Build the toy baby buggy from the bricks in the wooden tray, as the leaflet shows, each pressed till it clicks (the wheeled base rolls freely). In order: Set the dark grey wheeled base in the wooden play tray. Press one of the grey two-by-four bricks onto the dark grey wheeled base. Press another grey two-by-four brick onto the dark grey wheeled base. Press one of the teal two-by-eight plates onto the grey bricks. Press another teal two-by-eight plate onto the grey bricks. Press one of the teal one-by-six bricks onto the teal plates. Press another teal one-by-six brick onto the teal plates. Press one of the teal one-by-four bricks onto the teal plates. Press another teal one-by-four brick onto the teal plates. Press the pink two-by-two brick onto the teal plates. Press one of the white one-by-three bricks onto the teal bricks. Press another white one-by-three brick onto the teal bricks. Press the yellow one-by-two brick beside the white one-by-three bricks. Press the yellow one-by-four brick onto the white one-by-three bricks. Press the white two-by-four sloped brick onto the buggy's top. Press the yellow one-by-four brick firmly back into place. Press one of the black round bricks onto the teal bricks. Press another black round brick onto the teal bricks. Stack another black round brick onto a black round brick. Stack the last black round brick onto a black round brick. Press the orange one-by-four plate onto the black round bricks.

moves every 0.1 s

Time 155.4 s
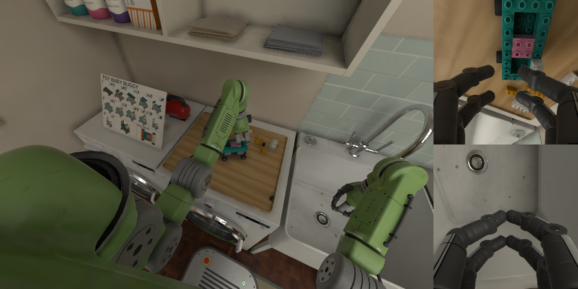C551 R617652296500600500450500413000t518495646i518508646m482506646r482493646e573612238 L527634363522598501490501600028t518522646i518478647m482478646r482522646e484601298

L495503487
hold
hold
hold
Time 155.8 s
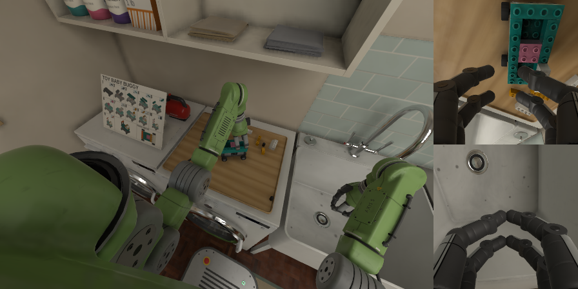C551 R617652296499600500450499413000t518495646i518508646m482506646r482493646e572612238 L526635361522598500491502600028t518522646i518478647m482478646r482522646e483602295

Rm500497498
Rr500503498
hold
Rm500497499 L501501498
hold
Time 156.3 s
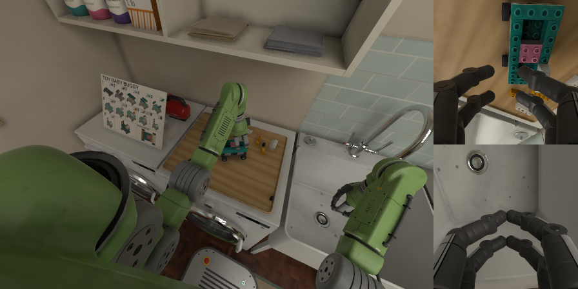C551 R617652296500600500450500413000t518495646i518508646m482506645r482493645e573612238 L526634361522598500491502600028t518522646i518478647m482478646r482522646e483602296

hold
hold
hold
B500499494
B500497483
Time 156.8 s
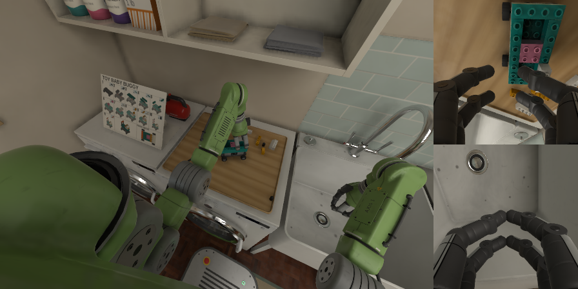C551 R617652296500600500450500413000t518495646i518508646m482507646r482493645e573612238 L526635361522598500491502600028t518522646i518478647m482478646r482522646e483602295

B500495468
B500493456
Rr500504499 B500491445
B499490435
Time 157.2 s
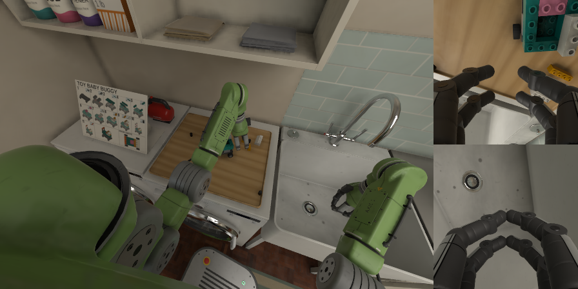C551 R617652296500600500450500413000t518495646i518508646m482507646r482493645e574612236 L526635361522598500491502600028t518522646i518478647m482478646r482522646e486602295

Rm500496499 B499489428
B499488424
B499487422
B499488423
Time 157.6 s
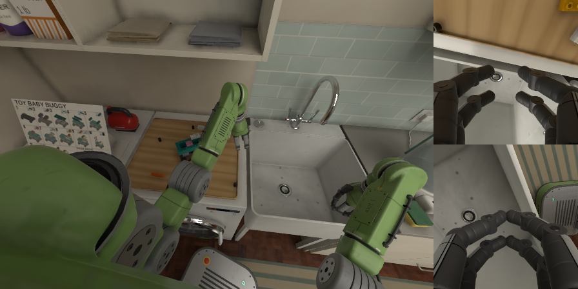C551 R617652296500600500450500413000t518495646i518508646m482506646r482493646e573612238 L526635361522598500491502600028t518522646i518478647m482478646r482522646e483602295

B499489426
B500489431
B500490439
B500492450
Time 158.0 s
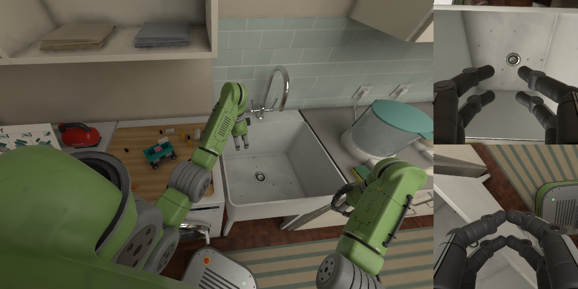C551 R617652296499600500450500413000t518495646i518508646m482506646r482493646e572612238 L526635361521598500491502600028t518522646i518478647m482478646r482522646e482602295

B499494462
B500496475
hold
hold
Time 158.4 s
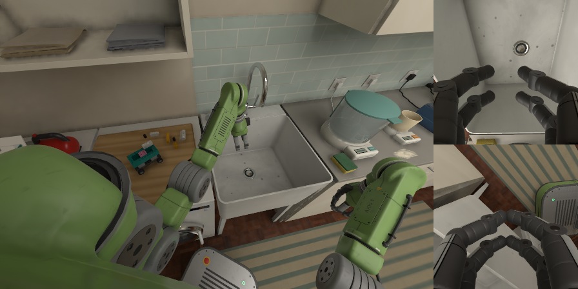C551 R617652296499600500450500413000t518495646i518508646m482506646r482493646e572612238 L526634361521598500491502600028t518522646i518478647m482478646r482522646e482602296

hold
Rm500497498
hold
hold
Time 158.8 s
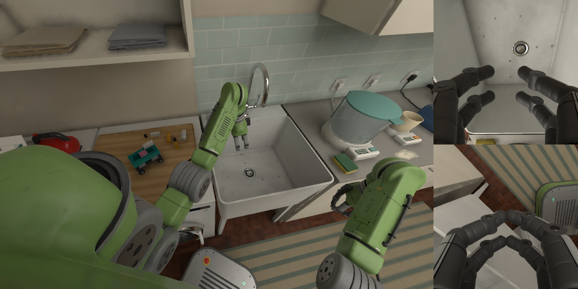C551 R617652296500600500450500413000t518495646i518508646m482507646r482494646e573612238 L526635361522598500491502600028t518522646i518478647m482478646r482522646e483602295

L489501502500500501500
L474502508
L457503514500499502500
L447504518500498503500
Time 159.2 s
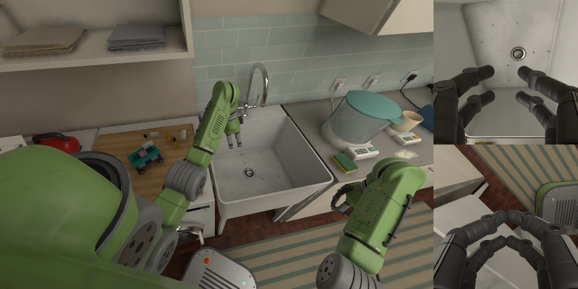C551 R617652296499600500450500413000t518495646i518508646m482507645r482494646e572612238 L519635364521598500491502600028t518522646i518478647m482478646r482522646e479601296

L441505519500498504500
L440505520500499504500
L439506520500499504500
L439506520500499504500
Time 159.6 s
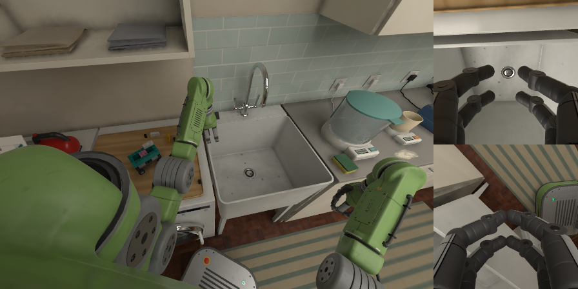C551 R617652296500600500450500413000t518495646i518508646m482507645r482494646e573612238 L491637374516599500488502599028t518522646i518478647m482478646r482522646e471599300

L439508520500499504500
L440508520500498504500
L440508520501498504500
L440509519501499505500
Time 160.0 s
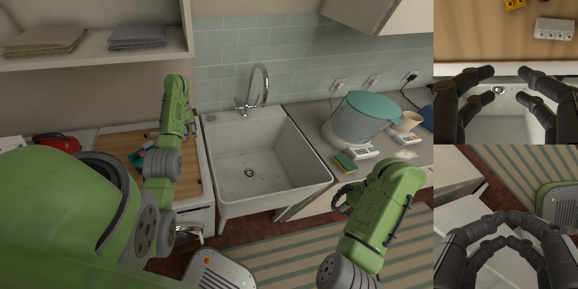C551 R617652296500600500450500413000t518495646i518508646m482507645r482494646e573612238 L465641383511599500486502599028t518522646i518478647m482478646r482522646e462596306

L439510519501499505500
L439510519501498504500
L440510519501498504500
L441511519500499504500
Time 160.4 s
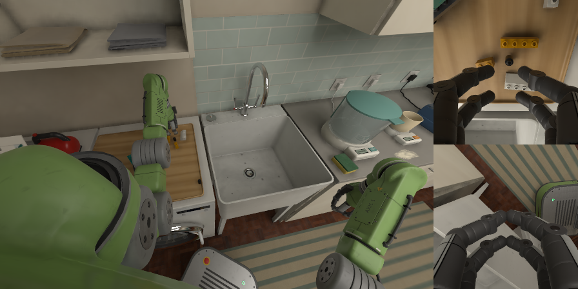C551 R617652296500600500450500413000t518495646i518508646m482507645r482494646e573612238 L442644391507600500484501599028t518522646i518478647m482478646r482522646e452594315

L443512518501499504500e467483530
Re496497502 L446511516501499504500e467482528
L456509512501499504500
L468505507501499503500
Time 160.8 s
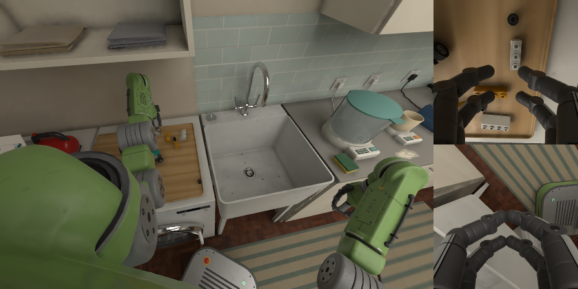C551 R617651296500600500450500413000t518495646i518508646m482507645r482494646e573611237 L416649400502600499483502598028t518522646i518478647m482478646r482522646e441587325

L484502502
hold
hold
hold
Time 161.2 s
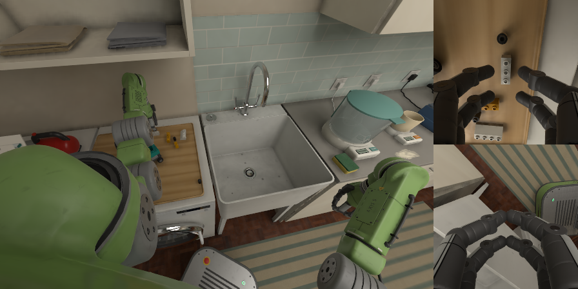C551 R618651296500600500450500413000t518495646i518508646m482507645r482494646e573611237 L412650402500600499482501598028t518522646i518478647m482478646r482522646e439585326

L502508496501500501500
L502517496
L502523495
L502521495501499500500
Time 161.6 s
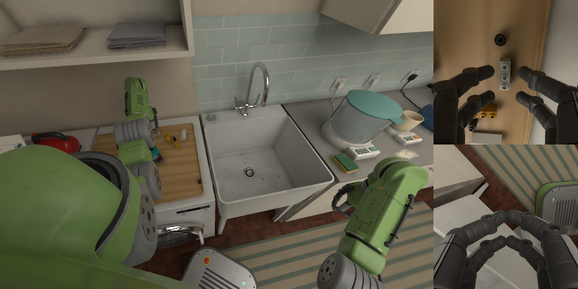C551 R617651296500600500450500413000t518495646i518508646m482507645r482494646e573611238 L412656402500600500482500598028t518522646i518478647m482478646r482522646e439588327

L503515494
L503509493
L502503494
hold
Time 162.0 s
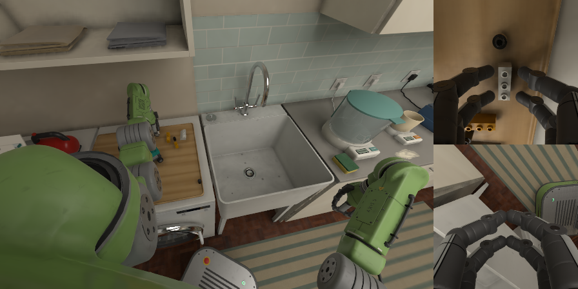C551 R617651296500600500450500413000t518495646i518508646m482507645r482494646e573611237 L412661402500600500481500598028t518522646i518478647m482478646r482522646e439591326

L502499494
Lt500498500i500503500m500502500r500498500
Lt500496500i500505500m500504500r500496500
Lr500496500
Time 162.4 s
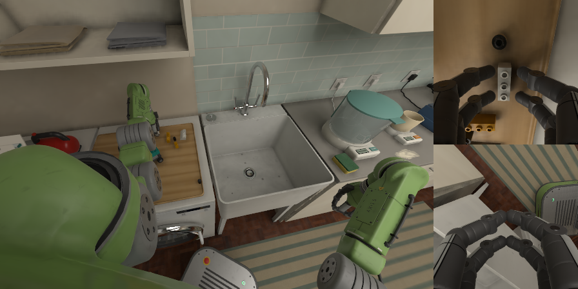C551 R617651296500600500450500413000t518495646i518508646m482507645r482494646e573611237 L412661402500600500481500598024t518520646i518480647m482480646r482520646e439591326

Lt500496500i500505500m500504500r500496500
Lt500496500i500505500m500504500r500496500
Li500505500m500504500r500496500
Lt500496500i500505500m500504500r500496500
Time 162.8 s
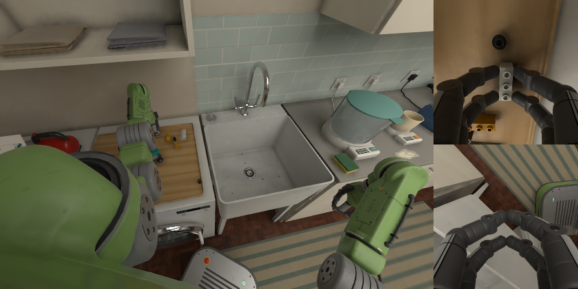C551 R617651296500600500450500413000t518495646i518508646m482507645r482494646e573611237 L412661402500600500481500598015t518516646i518485647m482484646r482516646e439591326

Lt500501500i500500499m500504500r500496500
Lt500496499i500508497m500507498r500494498
Lt500485493i500524488m500522489r500478489
Lt500474486i500536478m500535478r500465478
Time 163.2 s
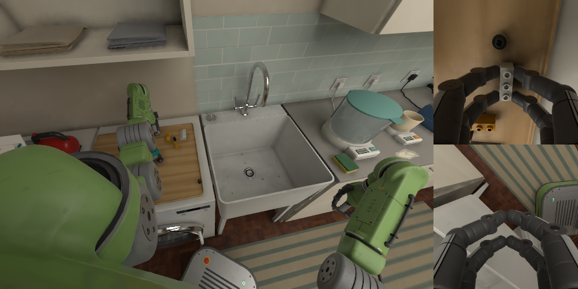C551 R617651296500600500450500413000t518495646i518508646m482507645r482494646e573611238 L412661402500600500481500598011t518514646i518488646m482487646r482513646e439591326

Lt500472483i500539474m500538474r500461474
Lt500473484m500537475r500462475
Lm500537476r500463476
Lt500474485
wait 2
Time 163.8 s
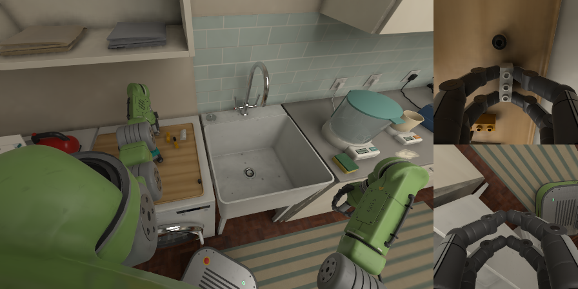C551 R617651296500600500450500413000t518495646i518508646m482507645r482494646e573611237 L412661402500600500481500598009t519513645i518488646m482487645r482512645e439591326

R489500507500497500500 L502488494
R476498516500494500500 L502477494
R462498525500490500500e483494510 L502472495
R455500531501488500500e482494512 L502475494e493488506
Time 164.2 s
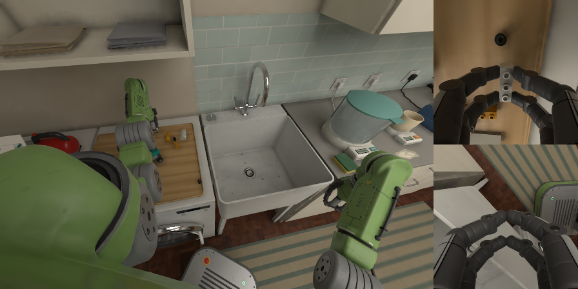C551 R608651302500600499457499410000t518495646i518508646m482507645r482494646e570611239 L412654402500600501481499598009t519513645i518488646m482487645r482512645e439589326

R458502529501489500500 L502483495
R468504521500491500500 L502495494
R483502511
hold
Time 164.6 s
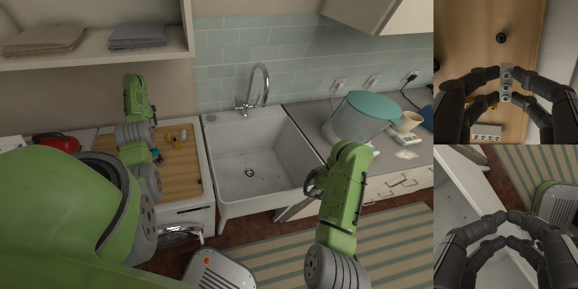C551 R595652311501600499469500405000t518495646i518508646m482507645r482494646e566610243 L412650402500600501481499598009t519513645i518488646m482487645r482512645e440589326

R501501499501500501500
Rm500496499
hold
B500500501
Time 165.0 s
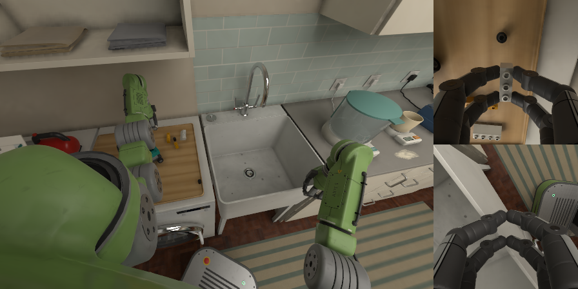C551 R595652312500600500469500405000t518495646i518508646m482507646r482494646e566611243 L412650402500600501481499598009t519513645i518488646m482487645r482512645e439589326

B502498509
B507494523
B512489540
B516485554
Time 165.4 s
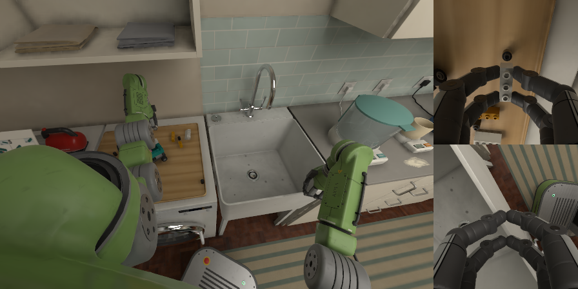C551 R595652312500600500469500405000t518495646i518508646m482507646r482494646e567611243 L412650402500600501481499598009t519513645i518488646m482487645r482512645e441589326

B519482565
B520481570
B520481570
B519483565
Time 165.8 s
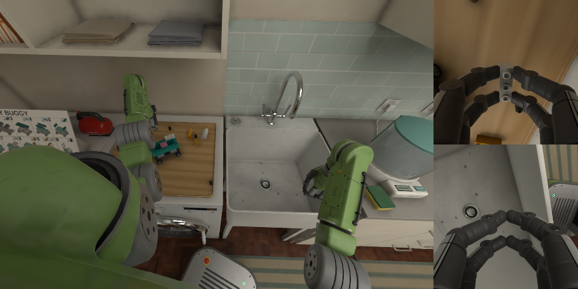C551 R594652312500600500469500405000t518495646i518508646m482507646r482494646e566611243 L412650402500600500481500598009t519513645i518488646m482487645r482512645e439589326

B517485557
B513488544
B508492528
hold
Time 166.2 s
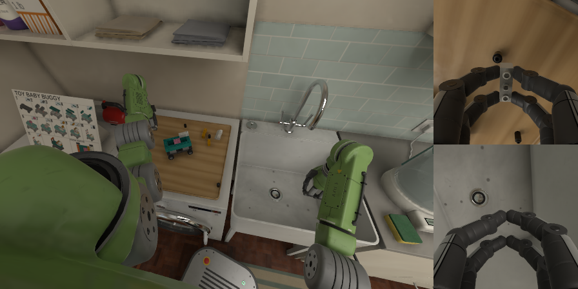C551 R594652311500600500469500405000t518495646i518508646m482507646r482494646e566611242 L411651402500600500481500598009t519513645i518488646m482487645r482512645e439589325

hold
hold
hold
hold
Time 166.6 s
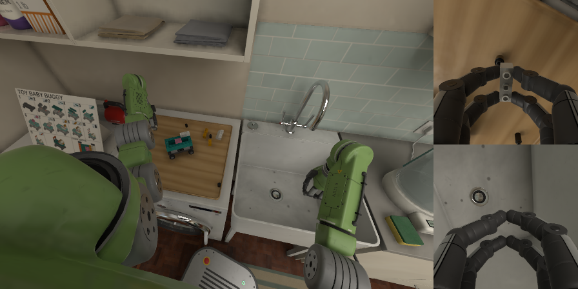C551 R595652312500600500469500405000t518495646i518508646m482507646r482494646e566611243 L412650402500600501481499598009t519513645i518488646m482487645r482512645e440589326

Rm500497498
Rr500503498 L503499495
hold
Rr500503499
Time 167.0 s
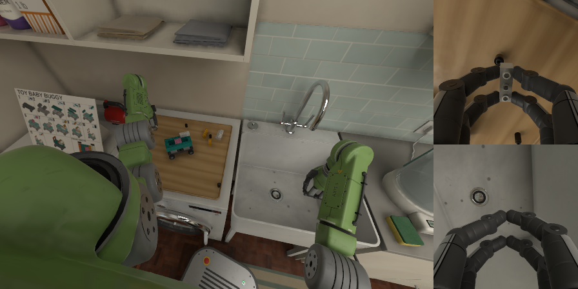C551 R595652312500600500469500405000t518495646i518508646m482507645r482494645e566611242 L412650402500600500481500598009t519513645i518488646m482487645r482512645e439589326

Rr500503499
hold
L508496492
L517492487500499500500
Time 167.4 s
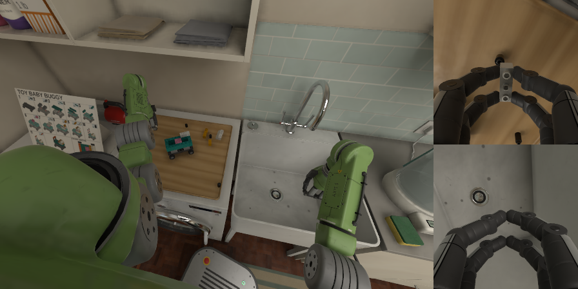C551 R595652312500600500469500405000t518495646i518508646m482507645r482493646e566611242 L413650401500600501481499598009t519513645i518488646m482487645r482512645e440589325

L529486480501498500500
L540481474501497501500
L547479470500496501500
L551479469499496500500
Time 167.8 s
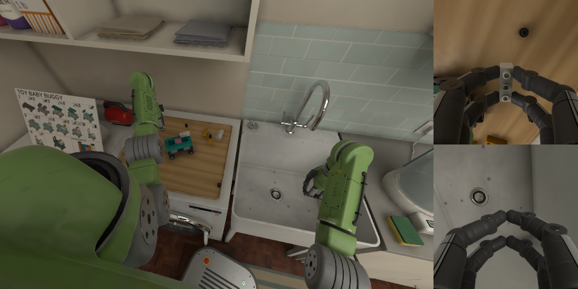C551 R595652312500600500469500405000t518495646i518508646m482507645r482493646e566611243 L427643393499600503477497597009t519513645i518488646m482487645r482512645e449595315

L552480469499496500500
L553481469499496500500
L552485469499496499500
L551488470499496499500
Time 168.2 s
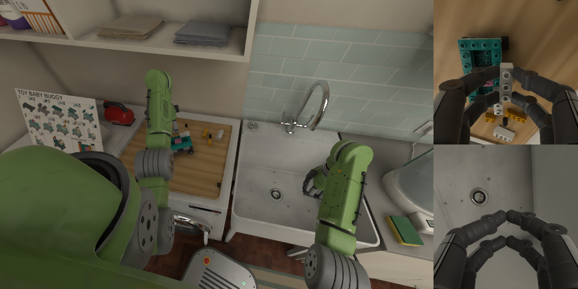C551 R594652312500600500469500405000t518495646i518508646m482507645r482493646e566611243 L448635381499600503471497596009t519513645i518488646m482487645r482512645e458596304

L544494473499496500500
Rm500496499e496499504 L534502478499497500500e507498488
L522508486
L511510493
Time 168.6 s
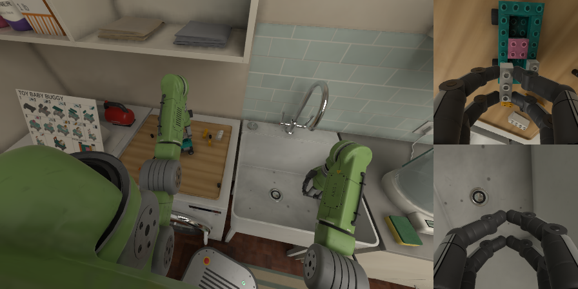C551 R594653312500600500469500405000t518495646i518508646m482506646r482493646e566612243 L462635373498600503467497594009t519513645i518488646m482487645r482512645e464597296

L504508497
L501504498
hold
hold
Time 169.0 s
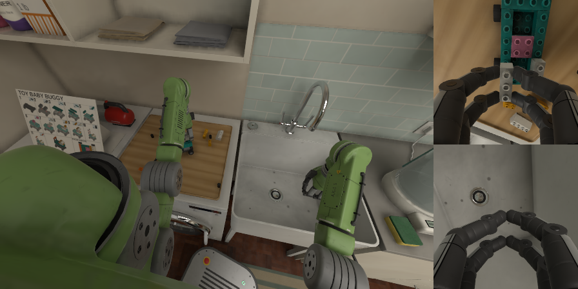C551 R594653312500600500469500405000t518495646i518508646m482506646r482493646e566612243 L463637372499600502467497594009t519513645i518488646m482487645r482512645e464598295

L501501497
L501505498499500500500
L501510498
L501511498
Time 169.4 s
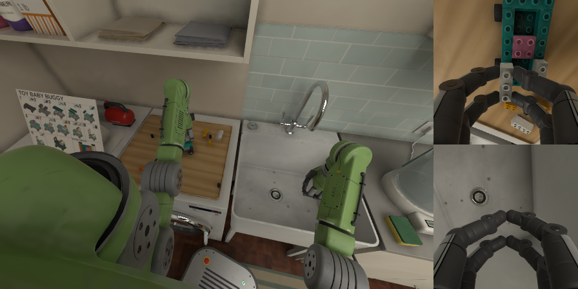C551 R594653312500600500469500405000t518495646i518508646m482506646r482493646e566612243 L463639372499600501467498594009t519513645i518488646m482487645r482512645e464599296

L500511498
L500508498
L501506498
L501503498
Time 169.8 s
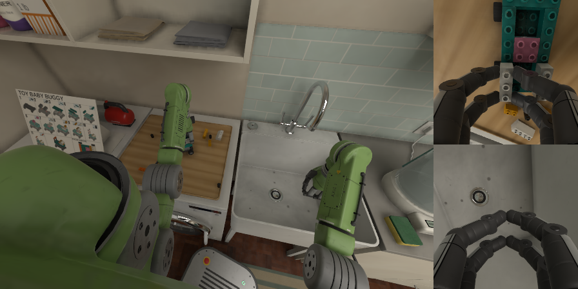C551 R594653312500600500469500405000t518495646i518508646m482506646r482493646e566612243 L463643372499600501467498594009t519513645i518488646m482487645r482512645e464602296

hold
hold
L501500498
L501498498
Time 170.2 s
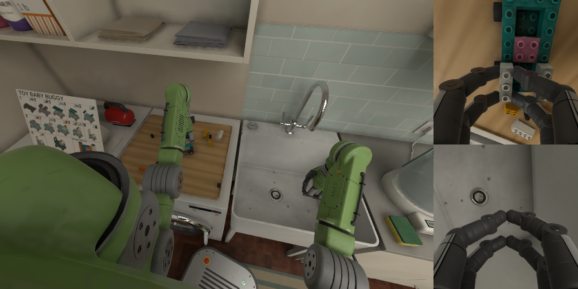C551 R594653312500600500469500405000t518495646i518508646m482506646r482493646e566612243 L463643372499600501467498594009t519513645i518488646m482487645r482512645e464602296

hold
L501499499
L501501499
L501502498
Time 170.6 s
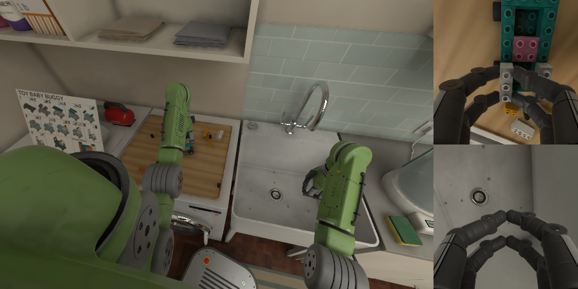C551 R594653312500600500469500405000t518495646i518508646m482506646r482493646e566612243 L463643373499600501467498594009t519513645i518488646m482487645r482512645e464602296

L501502498
hold
hold
hold
L500504498
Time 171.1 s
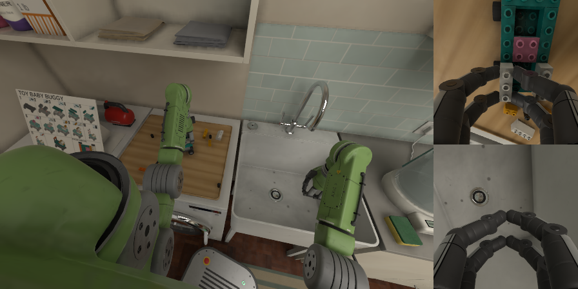C551 R594653312500600500469500405000t518495646i518508646m482506646r482493646e566612243 L463643373499600501467498594009t519513645i518488646m482487645r482512645e464602296

L500507498
Rm500497499 L500509497
L501510498
L501509498
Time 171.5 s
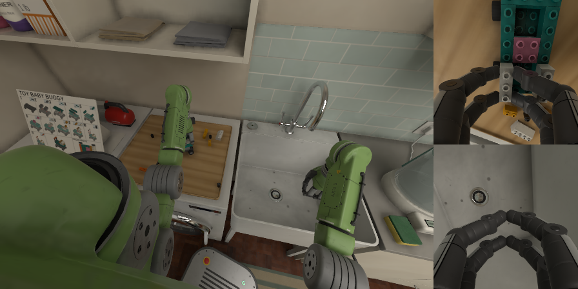C551 R594653312500600500469500405000t518495646i518508646m482507646r482493646e566612244 L463644373499600502467498594009t519513645i518488645m482487645r482512645e464603296

hold
hold
L500507498
L500504498
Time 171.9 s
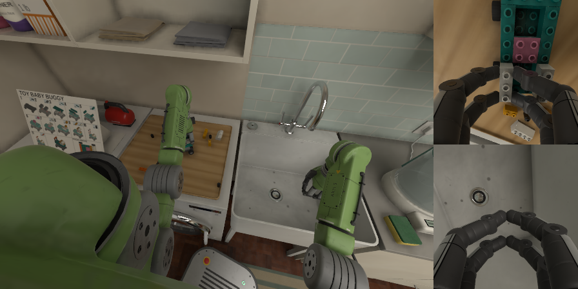C551 R594653312500600500469500405000t518495646i518508646m482507646r482493646e566612244 L463644373499600502467498594009t519513645i518488645m482487645r482512645e464603297

L500502498
L501500498t500480490i500530483m500530483r500471484
Lt500493497i500511496m500511496r500489496
Lt500501500i500500501m500500501r500500501
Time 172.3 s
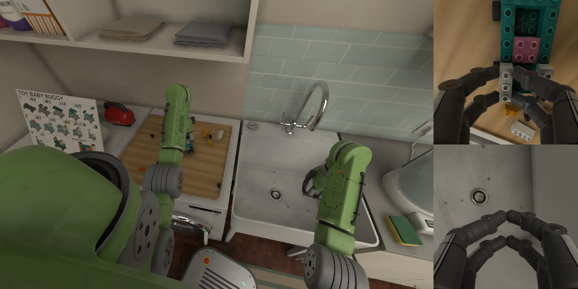C551 R594653312500600500469500405000t518495646i518508646m482507646r482493646e566612243 L463644373499600501467498594011t519513645i518487646m482486646r482513645e464603296

Lt500501500i500499500m500499500r500501500
Lt500501499i500499499m500499499r500501499
Lt500502499i500499499m500499499r500501499
Lt500502500i500498500m500498500r500502500
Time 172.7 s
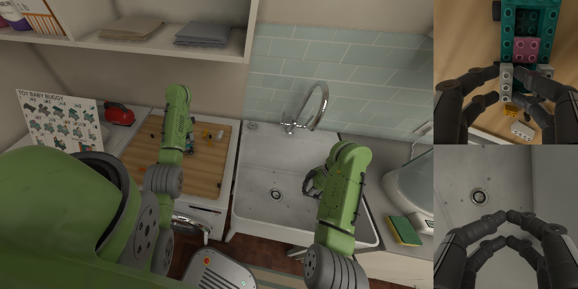C551 R594653312500600500469500405000t518495646i518508646m482507646r482493646e566612243 L463644373499600501467498594015t519516645i518485646m482484645r482515645e464603296

Lt500502500i500498500m500498500r500502500
L501498498t500502500i500496500m500496500r500504500
L504487500t500503501i500495501m500496501r500504501
L508478502501497499500t500503502m500496501r500504501
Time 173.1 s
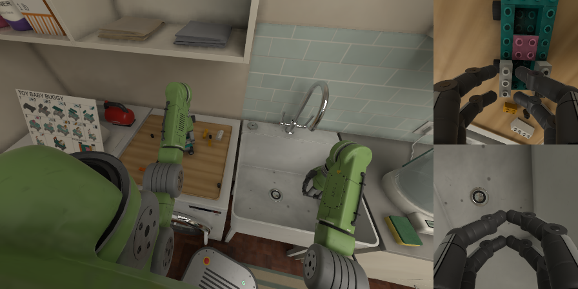C551 R594653312500600500469500405000t518495646i518508646m482507646r482493646e566612243 L464641373499600502467498594023t519519645i518481646m482481646r482519646e464601296

L514480506506484499500t500503502i500497501r500503501
L520490509512469498500i500498500
L527500512516460496500t500501500m500499500r500502500
Rm500496498 L531506515517457493500m500499500
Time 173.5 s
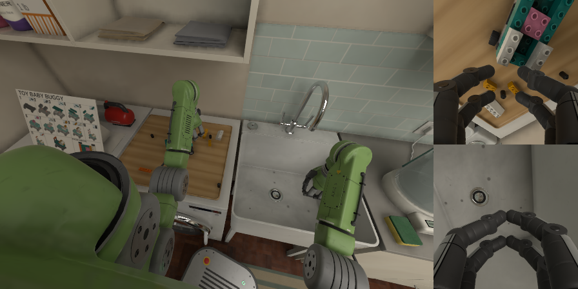C551 R594653312500600500469500405000t518495646i518508646m482507646r482493646e566612243 L473637379499598519429486569027t519521647i518478647m482479646r482521646e467607296

L534510517518456490500r500501500
Rr500504499 L533512518518456487500
L529514515518459485500
L524516512517463484500
